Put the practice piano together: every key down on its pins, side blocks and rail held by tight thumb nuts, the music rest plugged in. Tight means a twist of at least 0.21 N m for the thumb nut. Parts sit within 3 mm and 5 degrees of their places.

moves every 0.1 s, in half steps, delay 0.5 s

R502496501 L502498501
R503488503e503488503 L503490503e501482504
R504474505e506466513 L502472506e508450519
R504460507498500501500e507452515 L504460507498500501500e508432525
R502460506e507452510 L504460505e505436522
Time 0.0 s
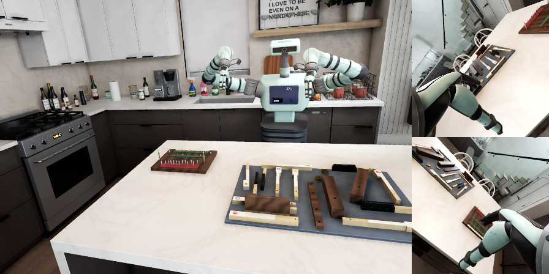C519 R521558623500600500467500405080t513490603i518589604m503589605e499552702 L620568577500600500533500595081t513510603i518411604m503410605e697551609

R501474502e506462505 L502472501e500452515
R501494498e504484499 L501494498e497478505
Le498496501
hold
R502494499500500500500
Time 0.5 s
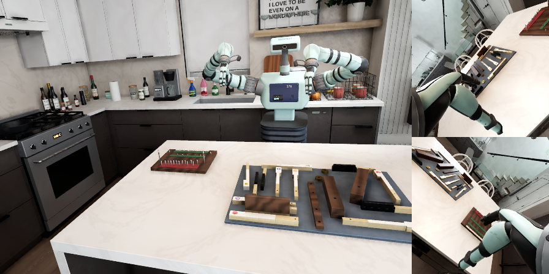C519 R521551624500600499467499405080t513490603i518589604m503589605e500542705 L620561578500600499533501595081t513510603i518411604m503410605e699538614

L503494503500500500500
L504494505 E500503
R502496506 E499521
E497551
E496584
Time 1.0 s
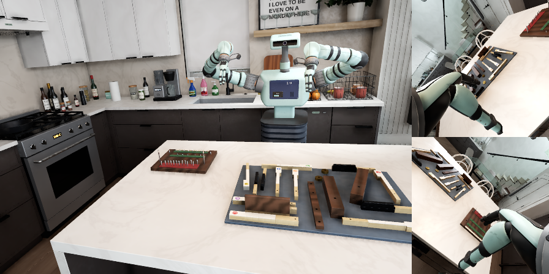C519 R521550623500600500467500405080t513490603i518589604m503589605e501540706 L620561577500600500533500595081t513510603i518411604m503410605e699535615

E494607
E494612
E495598
E497566
hold
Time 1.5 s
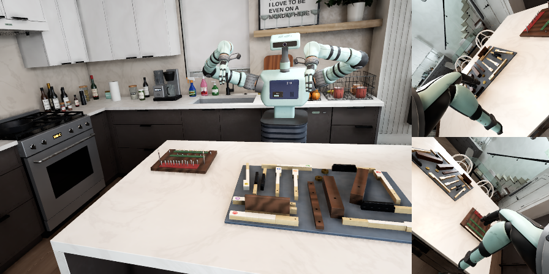C519 R521550623500600500467500405080t513490603i518589604m503589605e501540706 L620561577500600500533500595081t513510603i518411604m503410605e699535615

hold
hold
hold
hold
hold
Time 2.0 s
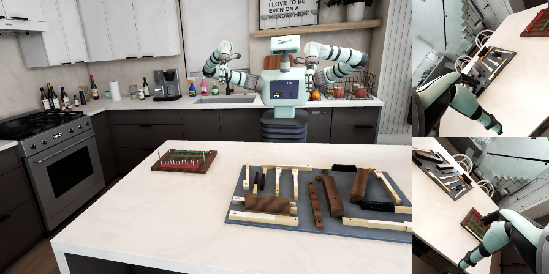C519 R521550623500600500467500406080t513490603i518589604m503589605e501540706 L620561577500600500533500595081t513510603i518411604m503410605e699535615

hold
B504502500
B512505501
B523510503
B534515505
B543519505
B550522506
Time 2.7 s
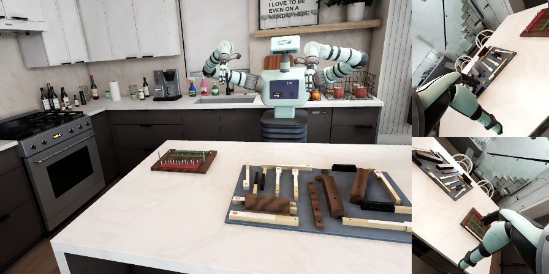C519 R521550623500600499467500405080t513490603i518589604m503589605e501540705 L620560577500600500533500595081t513510603i518411604m503410605e699535614

B555525507
B557526507
B558526507
B557525507
B553523506
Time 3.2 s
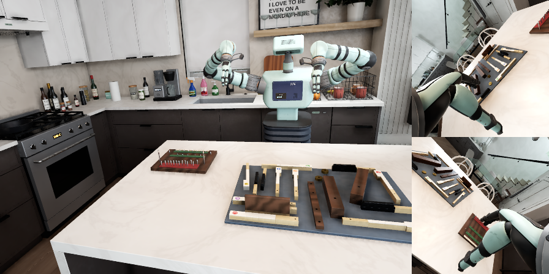C519 R524550599500600500469500405080t513490603i518589604m503589605e503540681 L624561555500600500531500595081t513510603i518411604m503410605e703535594

B547520506
B539517505
R501494510 B529513503
B518508502
hold
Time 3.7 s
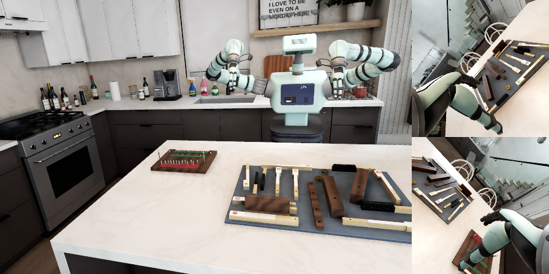C519 R531550563500600500471500404080t513490603i518589604m503589605e507540645 L632561521500600500529500596081t513510603i518411604m503410605e709535562

hold
L496494509500500500500
hold
hold
hold
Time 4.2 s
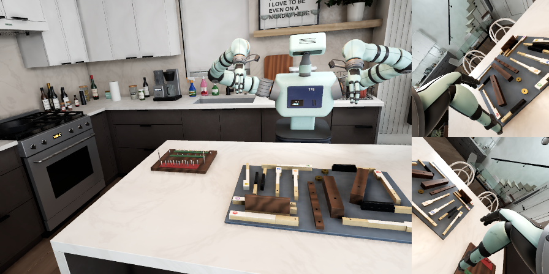C519 R534550546500600500473500404080t513490603i518589604m503589605e509540629 L636561506500600500527500596081t513510603i518411604m503410605e713534549

hold
hold
hold
hold
hold
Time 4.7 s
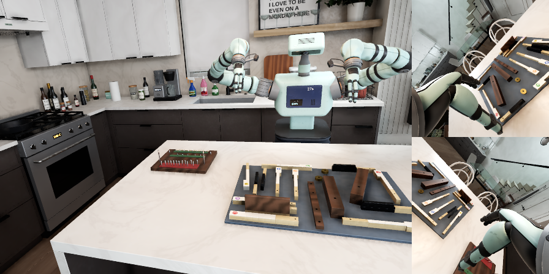C519 R533550547500600500472500404080t513490603i518589604m503589605e509540628 L635561506500600500527499596081t513510603i518411604m503410605e712535548

Lt515493502i501494498m500497500
Lt540468497i502483491m500486497
Lt550442483i503476485m500473490
Lt534424466i504474480m500472488
Lt502430461i503482484m500475484
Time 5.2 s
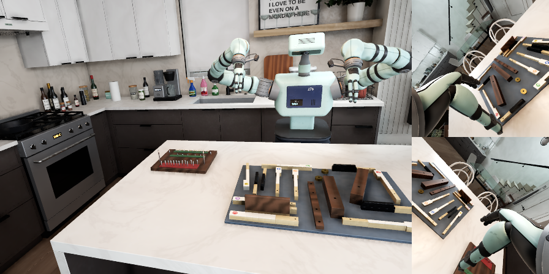C519 R533550548500600500472500404080t513490603i518589604m503589605e509540629 L635561507500600500527500596081t513510603i518411604m503410605e712535548

Lt485454473m500487490
Lt482477487i500497497
Lt491494498i497506506m500506504
Lt494509507i492532520m500537517
Lt490523511i492560522m500576504
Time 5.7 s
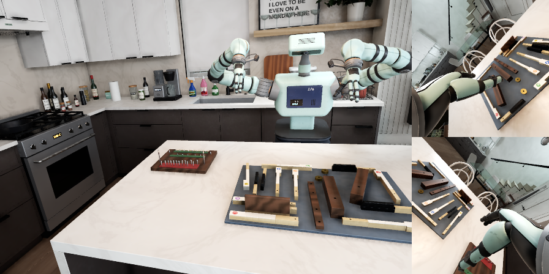C519 R533550547500600500472500404080t513490603i518589604m503589605e509540629 L635561507500600500527500596043t567437576i522384587m503379593e712535548

Lt481534507i496567513m502580472
Lt474537497i499546502m502553462
Li501523498
hold
Lt495507498i500503499m500501494
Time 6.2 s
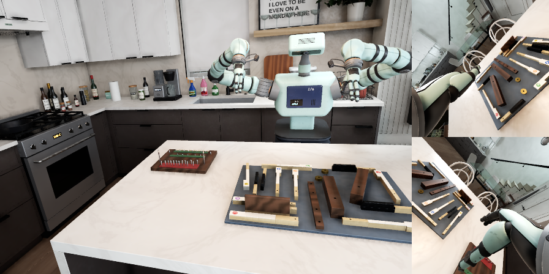C519 R533550547500600500472500404080t513490603i518589604m503589605e509540629 L635561507500600500527500596001t546424572i515410603m503410605e712535548

Lt496504499
Rt515507502i501506498m500503500 Lt497503499i500504499
Rt540532497i502517491m500514497
Rt550558483i503524485m500523493 Li501504499
Rt534576466i504526479m500529487 Li500501500
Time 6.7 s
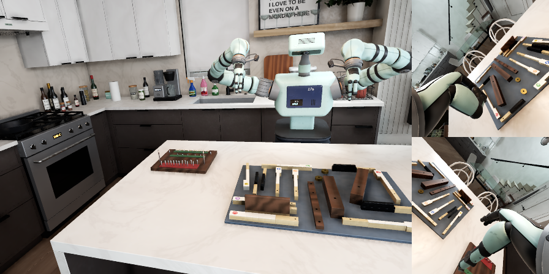C519 R533550547500600500472500404080t513490603i518589604m503589605e509540629 L635561507500600500527500596000t520460569i514456606m505463566e712535548

Rt499572461m500523487
hold
Rt486519489i500503497m500508493
Rt495502500i497494506m500498501
Rt496489508i492468520m500467515
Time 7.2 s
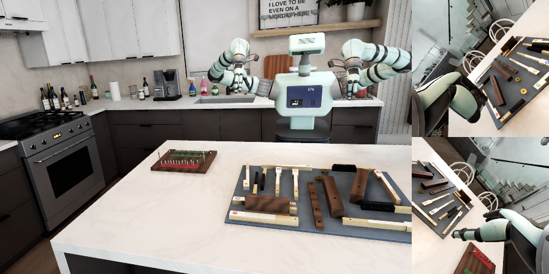C519 R533550547500600500472500404059t565539591i521610592m503612599e509540629 L635561507500600500527500596000t517463568i515460604m505464563e712535548

Rt489477510i493440522m500425505
Rt478467506i496433513m502419475
Rt472464495i499454502m502445458
Rt479474495
Rt488485495i500492498
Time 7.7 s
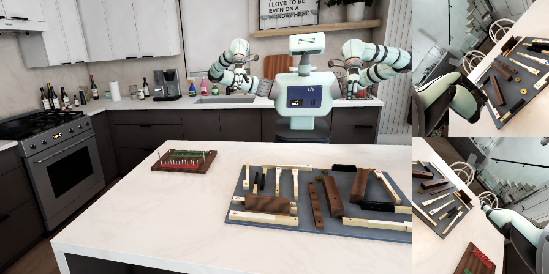C519 R533550547500600500472500404020t551581568i519610593m503618595e509540629 L635561507500600500527500596000t517463568i514460605m505464563e712535548

Rt494494498i500497499
R502496499t497499498 L502496501
R498488492t498499499 L509488493
R492482479498500499500t499499499 L517482481499500502500
R486492458495500495500 L533488462498500507500
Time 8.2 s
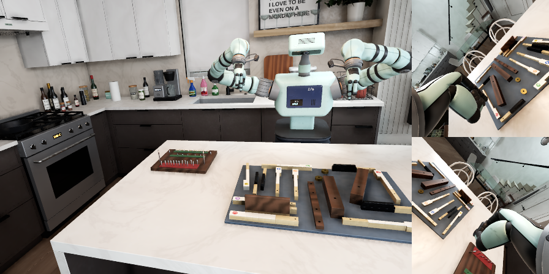C519 R533550547500600500472500404000t522539570i514544606m505537564e509540629 L635561507500600500527500596000t517463568i514460605m505464563e712535548

R479510439492500494500t499500499 L545502446498500509500
R474528428492500492500 L554516435498500509500
R471544425492500492500 L557526430496500509500
R472558429490500494500 L555536430496500509500
R474566437490500494500 L554544435496500509500
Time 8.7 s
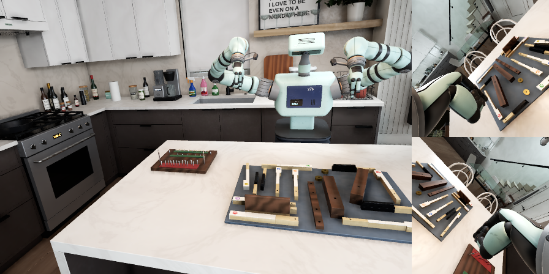C519 R531548542502600498473499404000t518537568i514540604m505537563e510541624 L639559502498600500527501596000t517463568i514460605m505464563e714536549

R477574446492500494500 L552554440496502509500
R481582454493500496500 L549562445496502509500
R482586457493500496500 L542568449496500507500
R483588463495500495500 L537574454498500507500
R487592468495500497500 L532578460498500507500
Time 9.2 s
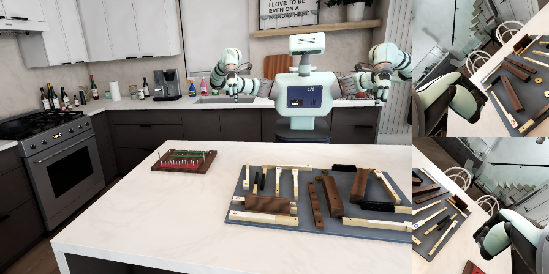C519 R524562522509599492473495404000t517537568i515540604m505537563e511550614 L653567483489599498528505596000t517463568i514460605m505464563e722546548

R490594474495500497500 L531582464497498505500
R490594480495500497500 L527588470497500505500
R493594483 L522590475
R494596487 L517590481499500502500
R495594491498500499500 L513590486499498502500
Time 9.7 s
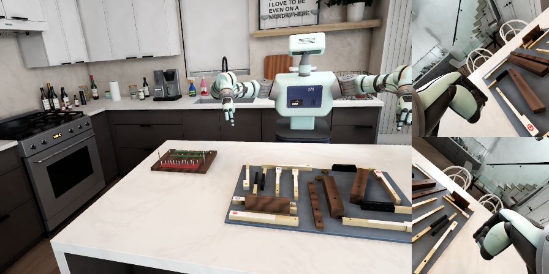C519 R519586510514598488473492404000t517537568i515540604m505537563e511564610 L663587468482598497528508596000t517463568i514460605m505464563e726559548

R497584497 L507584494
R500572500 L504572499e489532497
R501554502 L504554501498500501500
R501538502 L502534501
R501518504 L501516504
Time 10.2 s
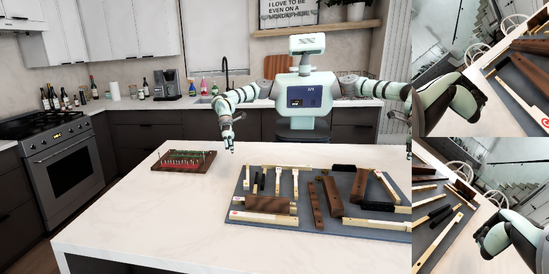C519 R517613505515598486473490404000t517537568i515540604m505537563e513577608 L669613461479598496528510596000t517463568i514460605m505464563e726573547

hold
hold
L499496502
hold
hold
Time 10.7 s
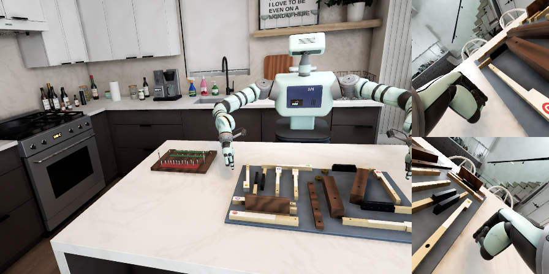C519 R517627504516598485473490404000t517537568i515540604m505537563e514584608 L670627460479598495527510596000t517463568i514460605m505464563e725579547

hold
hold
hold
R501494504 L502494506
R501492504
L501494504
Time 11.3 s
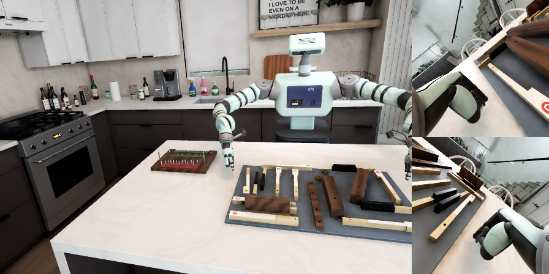C519 R517627504516598485473490404000t517537568i515540604m505537563e514584608 L669627460479598495527511596000t517463568i514460605m505464563e725579547

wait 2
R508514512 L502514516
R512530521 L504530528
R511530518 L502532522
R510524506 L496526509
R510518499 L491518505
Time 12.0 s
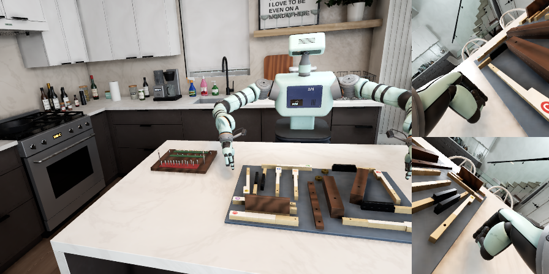C519 R517626505516598485473490404000t517537568i515540604m505537563e514584608 L670626461479598495527511596000t517463568i514460605m505464563e725578547

R512510499 L487508506
R514502498 L485500506
R516496499 L486496508
R516494499e504496491 L486496508
R516496499e506496490 L485496506
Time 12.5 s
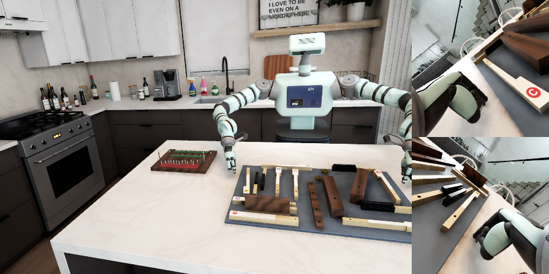C519 R519633507516598485473490404000t517537568i515540604m505537563e514588610 L669634464479598495527511596000t517463568i514460605m505464563e727582549

R516496498 L485496506
R520496496 L481496507
R522496496 L481496507
hold
hold
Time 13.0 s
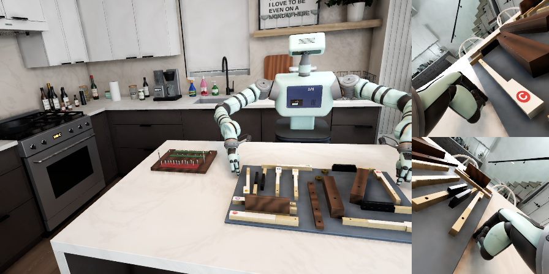C519 R523634506515598485473490404000t517537568i515540604m505537563e515588609 L666635465479598495527511596000t517463568i514460605m505464563e726582548

Li500501500 B500499500
B500490500
Ri500502501 B500476500
B500465500
Ri500498500 B500462499
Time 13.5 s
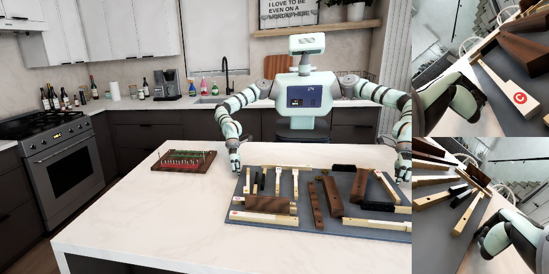C519 R523634506514598485472490405000t517537568i514540605m505537563e515587608 L665634466481598495527510596000t517463568i514459605m505464563e725582548

Ri501497499 Li500502499 B500469499
Ri501495499 B500484499
Ri501495499 Li501503499
Ri501494498 Li501504499
Ri502491497 Li501504499
